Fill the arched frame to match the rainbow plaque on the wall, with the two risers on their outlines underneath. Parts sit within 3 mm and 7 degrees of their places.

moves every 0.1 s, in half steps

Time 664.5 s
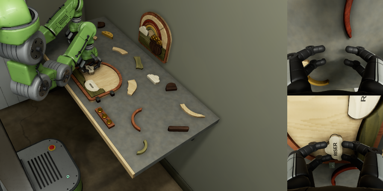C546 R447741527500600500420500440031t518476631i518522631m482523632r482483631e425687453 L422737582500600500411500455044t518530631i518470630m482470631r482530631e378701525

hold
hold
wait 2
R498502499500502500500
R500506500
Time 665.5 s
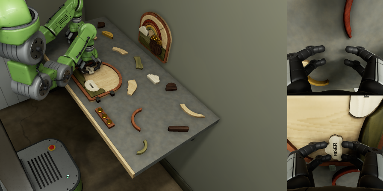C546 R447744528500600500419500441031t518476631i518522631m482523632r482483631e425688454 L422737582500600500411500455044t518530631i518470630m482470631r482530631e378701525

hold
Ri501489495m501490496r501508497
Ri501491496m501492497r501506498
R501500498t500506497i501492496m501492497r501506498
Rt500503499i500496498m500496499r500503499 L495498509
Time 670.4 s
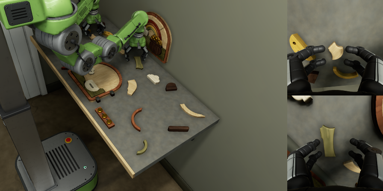C546 R511734553500600500401500485075t518455647i518545647m482545646r482455647e471675486 L443738609500600500411500455044t518530631i518470630m482470631r482530631e403699547

R503502503
R507508511
R507514511
R504518508
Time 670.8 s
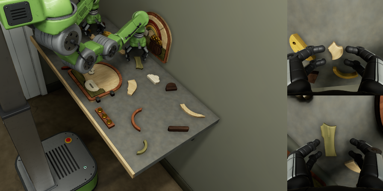C546 R512736555500600499401500484075t518455647i518545647m482545646r482455647e472674488 L443738609500600500411500455044t518530631i518470630m482470631r482530631e403699548

R501526503
R498530499
R499526497
R499520497
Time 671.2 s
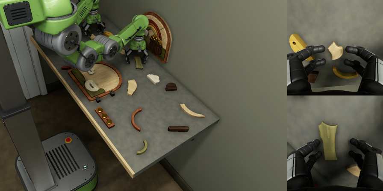C546 R512742556500600499401500485075t518455647i518545647m482545646r482455647e472675489 L442738609500600500411500455044t518530631i518470630m482470631r482530631e403699547

hold
R495502496
R489500494
R485498495
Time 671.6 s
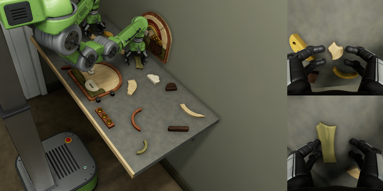C546 R511743555500600500401500485075t518455647i518545647m482545646r482455647e471677489 L443738609500600500411500455044t518530631i518470630m482470631r482530631e403699548

R485498495500498500500
R487498495
R493496495
R499490497t500503498i500497497m500497497r500503498
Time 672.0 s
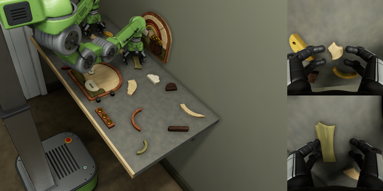C546 R508743555500600500401500484075t518455647i518545647m482545646r482455647e470678488 L442738609500600500411500455044t518530631i518470630m482470631r482530631e403699548

R501482496t500507492i500492490m500491490r500508491
R501474496t500511487i500487484m500487484r500513484
R501466496t500512486i500489487m500489487r500511486
R503464499t500510491i500496493m500497493r500508492
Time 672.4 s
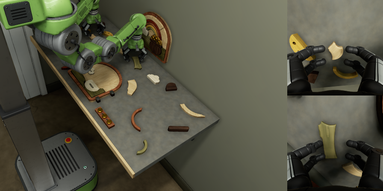C546 R509738555500600500401500484050t518466635i518532633m482532633r482468633e470676488 L443738609500600500411500455044t518530631i518470630m482470631r482530631e403699548

R503480499i500497498m500497498
R505498498t500502503i500498499m500498499r500501499
R507506498t500496506i500493498m500493498r500506498
R509506499t500494502i500498500m500498500r500501500
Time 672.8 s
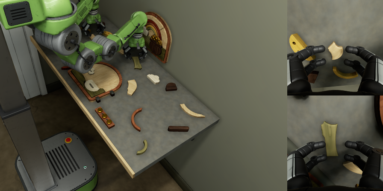C546 R510737555500600499401500484042t518470634i518529630m482529630r482472630e471675489 L442738609500600500411500455044t518530631i518470630m482470631r482530631e403699548

R509506499t500501496
R509508499t500502495i500497500m500498500r500502500
R507506498t500502496i500501500m500501500r500499500
R507506498t500501499i500499500m500499500r500501500
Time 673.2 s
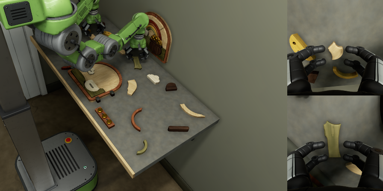C546 R512738556500600499401500484040t518470631i518526630m482526630r482474630e472674489 L443738609500600500411500455044t518530631i518470630m482470631r482530631e403699547

R504512499t500502499i500502500m500502500r500498500
R503516499t500502500
R501512496
hold
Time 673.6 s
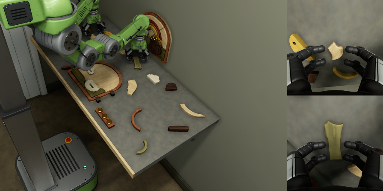C546 R513741556500600499401500484040t518472630i518528630m482528630r482472630e473675490 L443738609500600500411500455044t518530631i518470630m482470631r482530631e403699547

hold
hold
R501502498499500510500
R501508498498498518500
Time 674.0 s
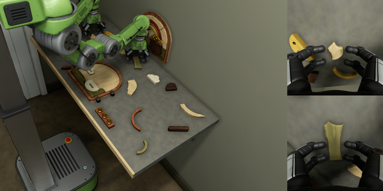C546 R513742556497600499401497484040t518472630i518528630m482528630r482472630e474674491 L442738609500600500411500455044t518530631i518470630m482470631r482530631e403699547

R503510499498496518500
R501512498497496514500
R499510496499498508500
R498510495
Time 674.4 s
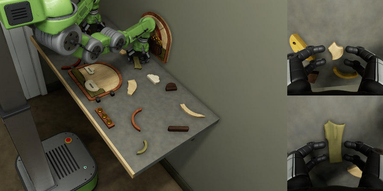C546 R513744556487599497403486482040t518472630i518528630m482528630r482472630e479668494 L443738609500600500411500455044t518530631i518470630m482470631r482530631e403699547

R498508495
hold
hold
R499500497t500503500i500497500m500498500r500503500
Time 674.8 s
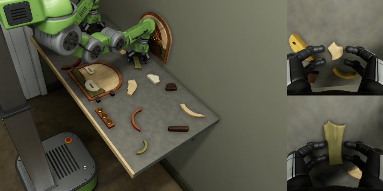C546 R513746556486599497403486482040t518472630i518528630m482528630r482472630e479668494 L442738609500600500411500455044t518530631i518470630m482470631r482530631e402699547

Rt500505500i500495500m500495500r500505500
hold
Rt500503500i500495500m500495500r500505500
Rt500502500i500495500m500495500r500505500
Rt500499500i500500501m500500501r500500501
